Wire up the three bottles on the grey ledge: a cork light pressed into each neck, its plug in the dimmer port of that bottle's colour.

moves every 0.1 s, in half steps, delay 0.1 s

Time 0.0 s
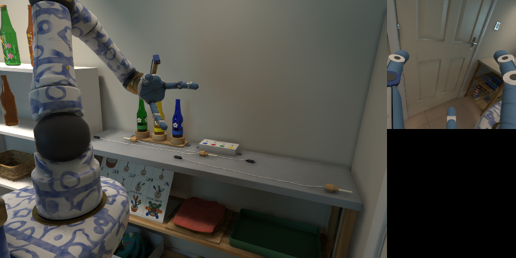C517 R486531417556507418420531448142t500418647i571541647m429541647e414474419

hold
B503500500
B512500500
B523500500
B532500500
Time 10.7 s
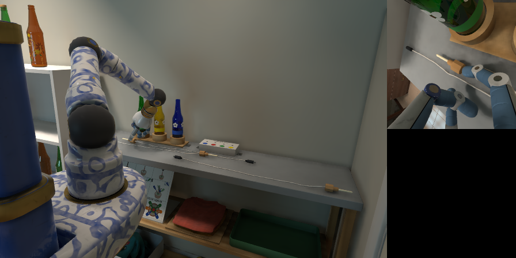C517 R435596535450578539561563452041t500528602i525514647m475514647e411504468

R500498500503496501500
R501498502507492501500
R505500502512488501500
R506500503517482502500
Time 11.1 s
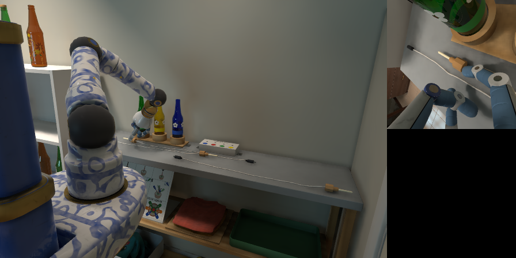C517 R435596535449577539562564456041t500528602i525514647m475514647e412504468

R507502505522478502500
R504504507522478502500
R492512515515484503500
R483522520508490502500e502528517
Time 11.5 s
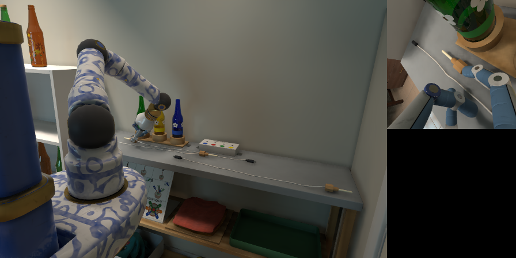C517 R436596536442570541567570474041t500528602i525514647m475514647e417506471

R483524518
R490520510
R496512505
R498504501i499500500
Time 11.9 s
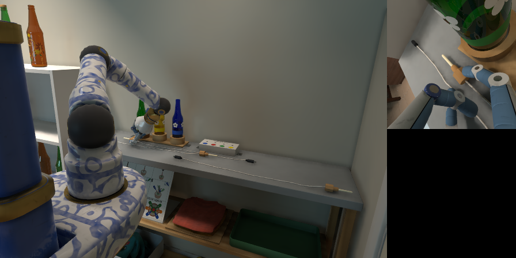C517 R433600540440568541567571480041t500528602i525514647m475514647e417511473

hold
hold
hold
hold
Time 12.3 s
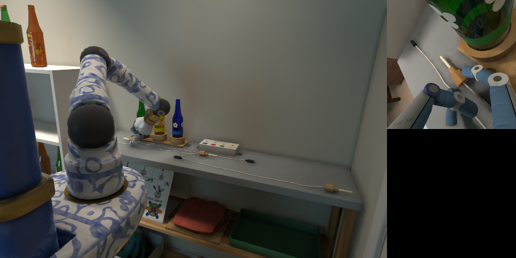C517 R432601540440568541567571480041t500528602i524514647m475514647e417511474

hold
Ri489494500m510494500
Ri479488493m520489494
Ri475486486m525486486
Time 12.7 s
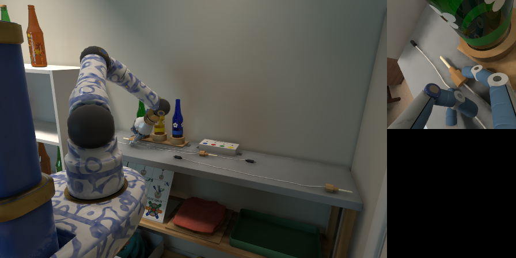C517 R432601540440568541567571480039t500528602i523513647m476513647e417511474

Ri476486484m524486484
Ri474490483m526490483
Rm528496483
Ri475497485m529499483
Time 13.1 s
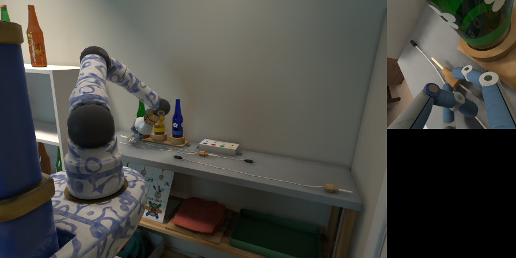C517 R432601540440568541567571480024t500528602i516499643m483501643e417511474

Ri475501487m528497483
Ri480502488
Ri492503496
hold
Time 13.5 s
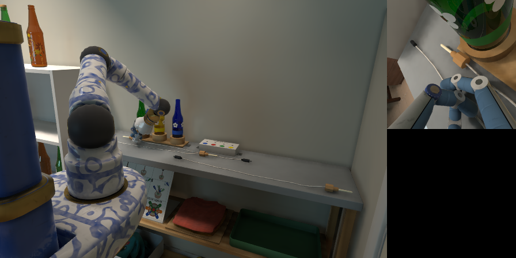C517 R432601540440568541567571480015t500528602i494492629m503507635e417511474

Rm509493491
hold
Ri502506509m492499507
Ri520517517m475507510
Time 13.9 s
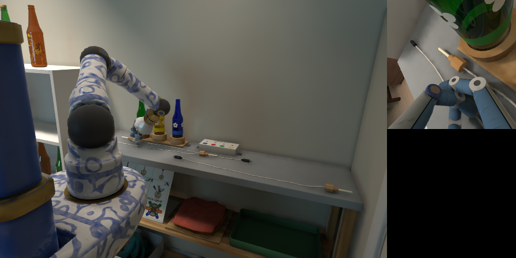C517 R432601540440568541567571480016t500528602i492491627m504506635e417511474

Rm475507510
Ri520513511m480506505
Ri520512506
Ri515508504m495502501
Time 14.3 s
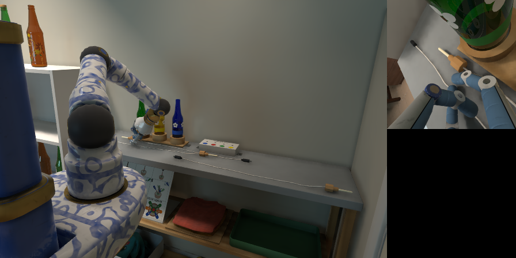C517 R432601540440568541567571480026t500528602i510506643m481513645e417511474

hold
hold
hold
hold
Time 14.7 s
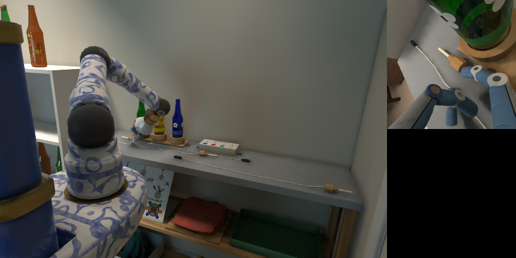C517 R432601540440568541567571480040t500528602i524514646m476514646e417511474

R500498500500504500500
R499496503497510499500
R497494506492518498500
R496494509487526498500
R497492511486532499500e470486482
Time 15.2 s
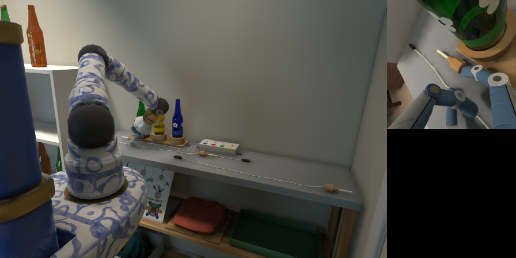C517 R432600541443570544566570473040t500528602i524514646m476514646e415509472

R498492513485534497500e466488479
R497490511485534497500e465486478
R495490512485534497500
R495492512485532497500
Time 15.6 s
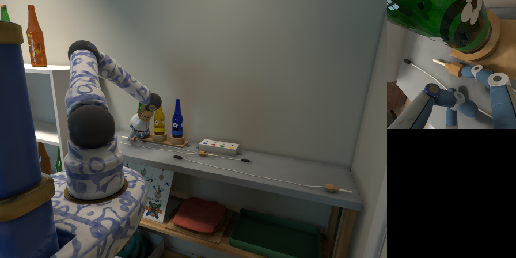C517 R432599543455576548558565451040t500528602i524514646m476514646e409506468

R497496511487530498500
R498504508492524498500
R497512504495514498500
R497516499496506497500
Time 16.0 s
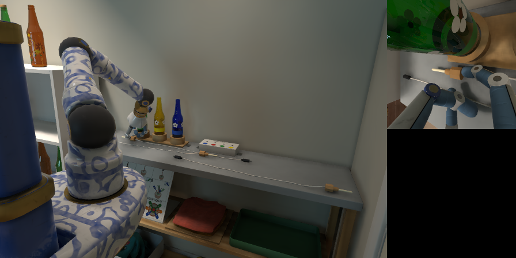C517 R432599545467581549546559434040t500528602i524514646m476514646e404505465

R497516490
R492510481500500500500
R489502474e487494489
R488500473
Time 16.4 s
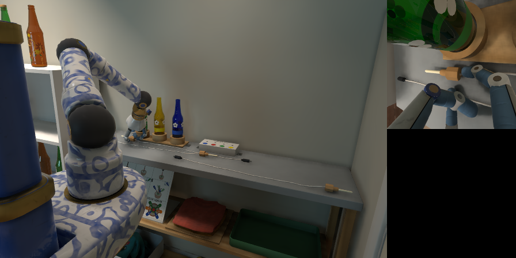C517 R431602544469582549545558432040t500528602i524514646m476514646e403505464

R489500470
R489500472
R490498473
R492488481
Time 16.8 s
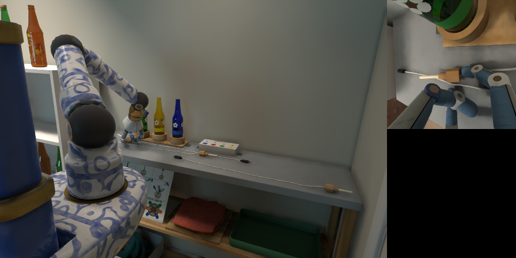C517 R428602538469581549545558432040t500528602i524514646m476514646e400502461

R497478490500498500500
R504476500505490502500
R513484507512480505500e521502514
R519490510516474505500e530514527
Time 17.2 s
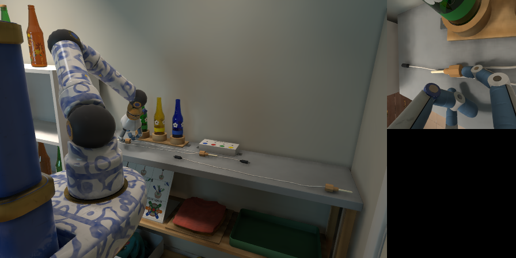C517 R427598535467581549547559434040t500528602i524514646m476514646e401499459

R520494512519470506500
R517496511521470505500
R517496511519472506500
R514498509514480504500
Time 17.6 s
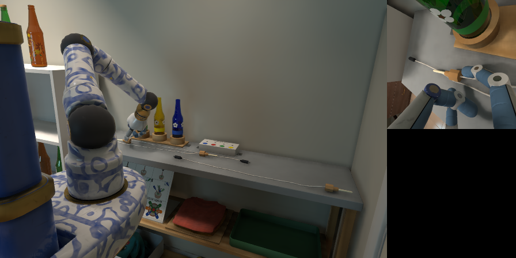C517 R431596538454573551556568453040t500528602i524514646m476514646e408502465

R509498504508488502500
R503498501504494503500
hold
hold
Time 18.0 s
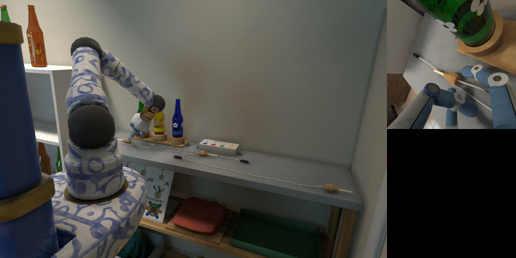C517 R432596539447568551559572464040t500528602i524514646m476514646e413504468

hold
R500500500500496496500
R498498501498492492500
R496498500496486488500
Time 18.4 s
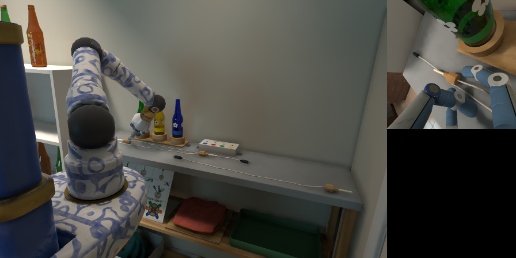C517 R433596539447569549561571465040t500528602i524514646m476514646e413504468

R493498499495480482500
R491496500493476479500e478508496
R490496498493476479500
R491496500492474477500
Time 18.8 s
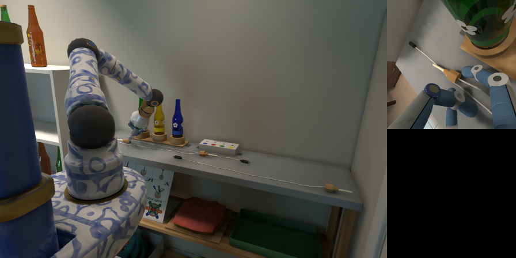C517 R431596538450577539574561472040t500528602i524514646m476514646e410505468

R491498500494474476500
R488500499494474476500
R487504500493476479500
R484516504494482485500
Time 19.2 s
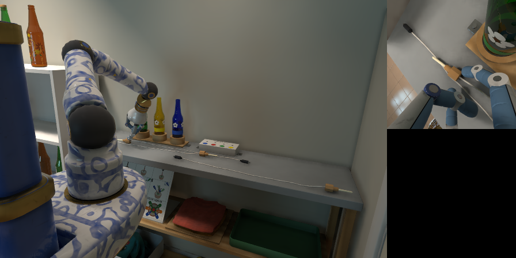C517 R429596538458587526587547485040t500528602i524514646m476514646e406507467

R481530508498490492500e484526508
R486532507e487526509
R491524505
hold
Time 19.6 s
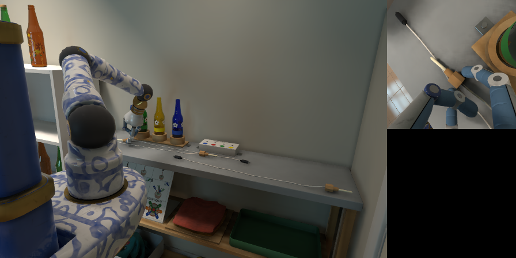C517 R426601539461590522591541490040t500528602i524514646m476514646e402511468

R500502500
hold
hold
Ri491495500m509495500
Ri480489494m519488494
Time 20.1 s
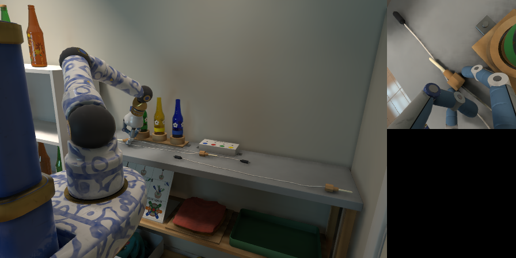C517 R426602539461590522590542490040t500528602i524514646m476514646e402512468

Ri475486486m524485486
Ri476487484m524486484
Ri474491483m526491483
Ri472497483m528497483
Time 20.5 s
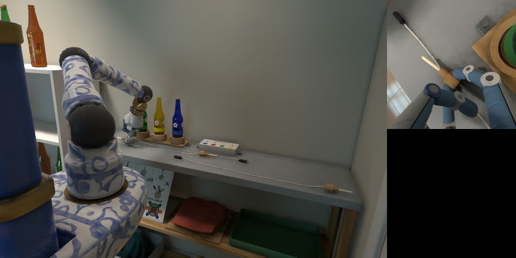C517 R426602539461590522590542490025t500528602i516501643m483502643e402512468

Ri470501483m530500483
hold
hold
Ri470499482
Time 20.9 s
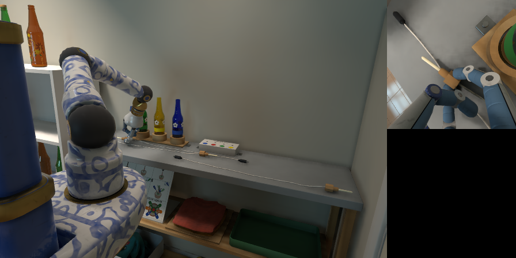C517 R426602539461590522590542490024t500528602i516502643m484503643e402512468

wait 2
R501488497
R502472495
R502446490507494496500
R501426486515486494500
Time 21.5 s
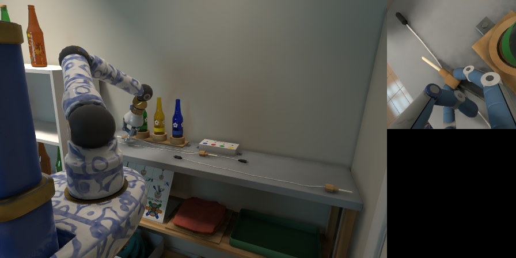C517 R426600539461589522590542490025t500528602i516503643m484503643e402510467

R501410484524476490500e488440452
R501408484531470486500e485440442
R501408486535468481500e489438436
R502406487536468479500e493438431
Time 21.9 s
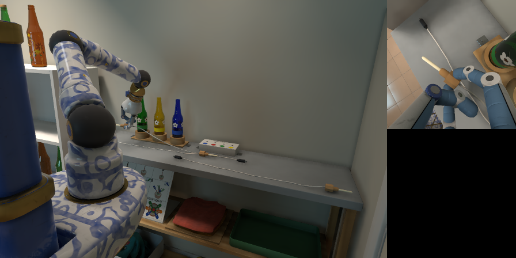C517 R427582536464588531593535510024t500528602i516503643m484503643e400498458

R502408492535472477500e493446431
R503410496536472474500e494452433
R504414500535474472500e496460437
R507416505534476471500
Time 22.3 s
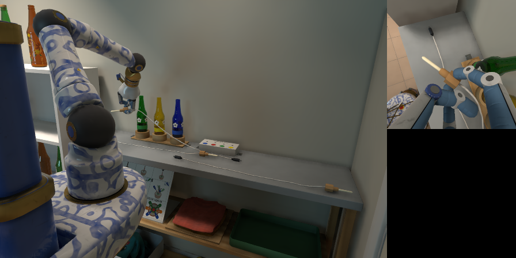C517 R427563535470583547592512538025t500528602i516503643m484503643e399486443

R507422510532478467500
R509428513533480464500
R509434518532482463500e489488458
R510442519530486463500e484496465
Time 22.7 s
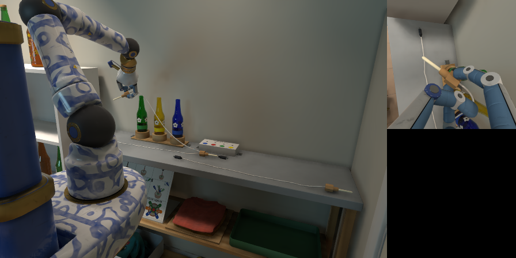C517 R429546537480576562583480552025t500528602i516503643m484503643e398480431

R510448524529488460500e481500474
R513456525528490458500e480504479
R514462527527490456500
R512468527525492453500
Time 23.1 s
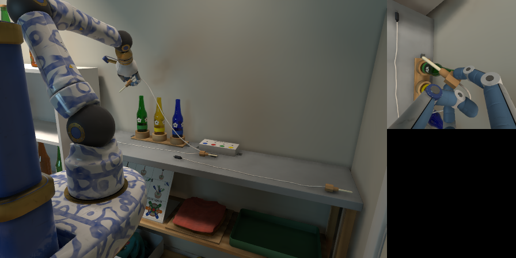C517 R432534542494565575567447552025t500528602i516503643m484503643e395479425

R513472529522496452500
R511478530519498451500
R512484532517500450500
R513488534515500451500
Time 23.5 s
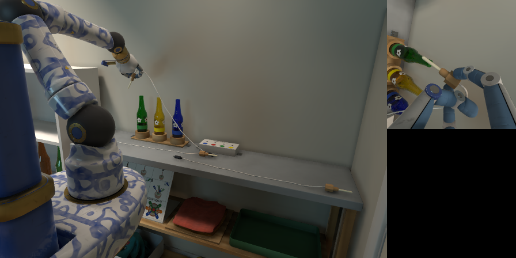C517 R436528548511552585541420544025t500528602i516503643m484503643e390483424

R515496537511502456500
R518502538507504462500
R513510529504502478500
R509516518
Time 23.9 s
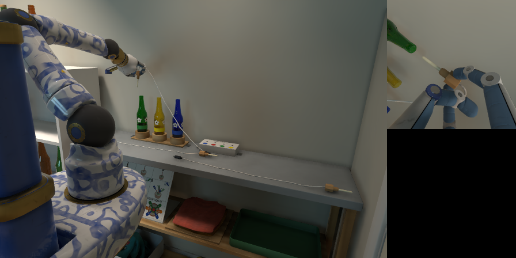C517 R439527556526540588514408538024t500528602i516503643m484503643e383491430

R505510509502500499500
hold
R500500500
hold
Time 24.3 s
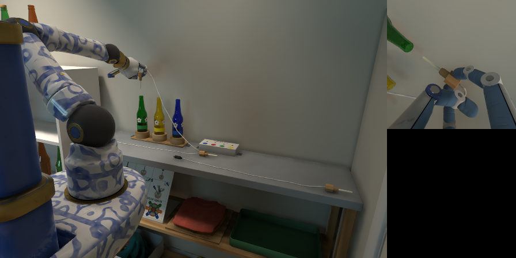C517 R440529559528538588510407537025t500528602i516503643m484503643e381495433

hold
hold
hold
R499512498504500498500
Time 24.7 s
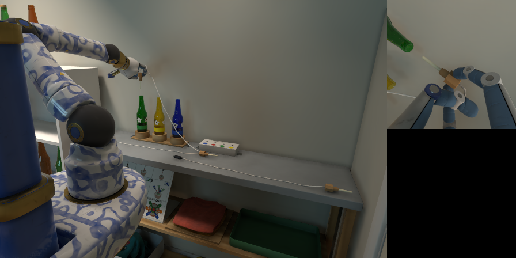C517 R441529559528538588510407536025t500528602i516503643m484503643e381495433

R501524497505500497500
R501528497507498496500
R503524496507498496500
R503516496
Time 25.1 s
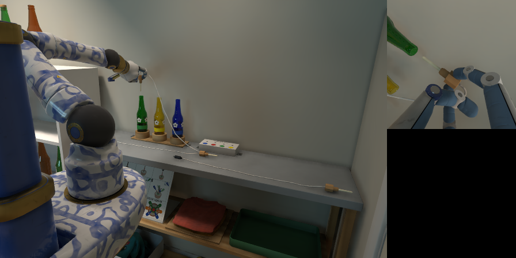C517 R441533558528535589509406534025t500528602i516503643m484503643e376502435

R502506499
hold
hold
hold
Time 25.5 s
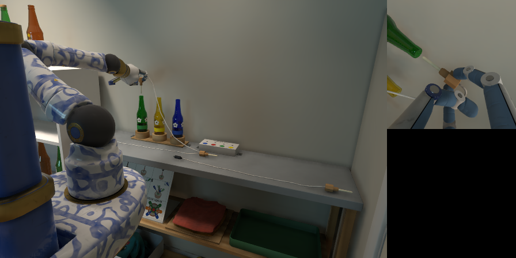C517 R441535558528533590508406532025t500528602i516503643m484503643e373506436

hold
hold
hold
R501502502
R501506502
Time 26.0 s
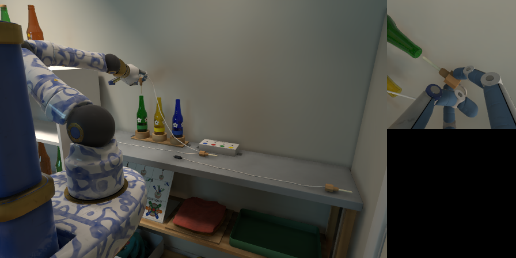C517 R441535558528533590508406532024t500528602i516503643m484503643e373506436

R503510501
R503510501
R504510503
R504510503
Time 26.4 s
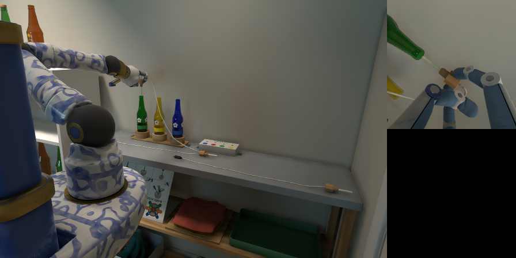C517 R441537558528533590508406532025t500528602i516503643m484503643e373508437

R503510501
R500510500
R500510500
R500512500
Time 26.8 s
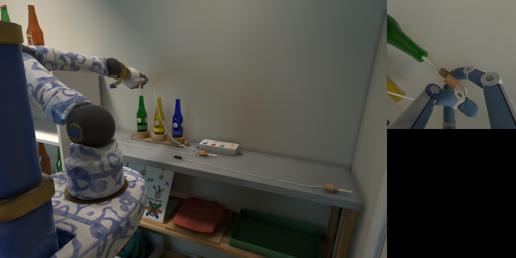C517 R442539559528533590508406532024t500528602i516503643m484503643e372510438

R500512500
R500510500
R500510500
R500510500
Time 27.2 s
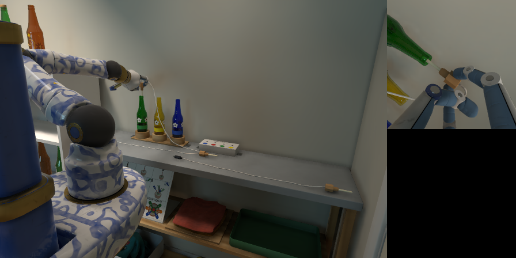C517 R442541559528533590508406532025t500528602i516503643m484503643e371513439

R500510500
R500512500
R499512498
R500512500
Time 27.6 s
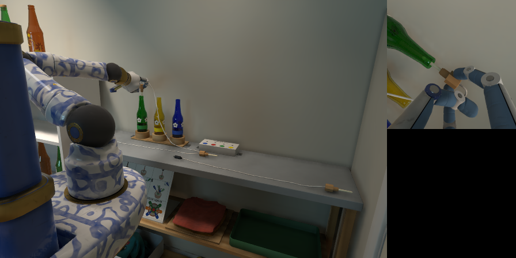C517 R442543559528533590508406532025t500528602i516504643m484504643e371515440

R500514500
R500516500
R500518500
R500514500
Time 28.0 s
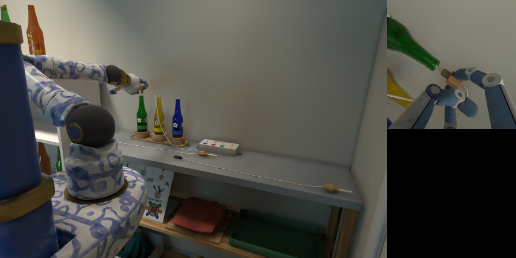C517 R441546558528533590508406532026t500528602i516506643m484506643e370517440

R500516500
R500518500
R498518501
R498520501
